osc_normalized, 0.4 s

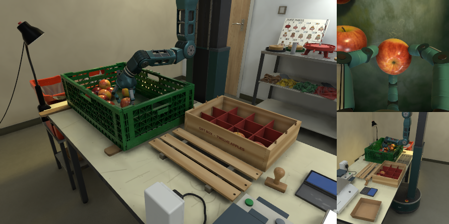R 381 -100 82, -2 -17 -98, -80 60 -9, 62, tips 0 -37 152, 34 20 152, -35 20 152. Base. Camera 893 797 532, -59 -67 -45, -75 67 0

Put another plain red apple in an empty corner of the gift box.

[0.053, 0.276, 0.417, 0.036, 0.021, 0.106, 0.37, 0.000, 0.000, 0.000, 0.000, 0.000, 0.000, 0.000, 0.000, 0.000, 0.000, 0.000, 0.000]
